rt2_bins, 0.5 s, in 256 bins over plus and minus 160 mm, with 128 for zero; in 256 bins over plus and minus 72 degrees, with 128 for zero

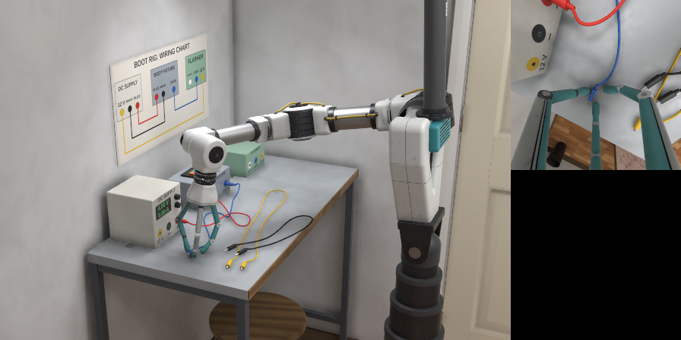R 573 213 16, 11 12 -99, -99 2 -11, 31, tips 0 -21 199, 20 12 199, -18 10 199. Base. Camera -356 1669 914, 42 -83 -36, -89 -45 -1

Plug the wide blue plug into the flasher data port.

0 129 124 142 150 150 129 213 128 128 128 123 124 127 128 128 128 128 128 128
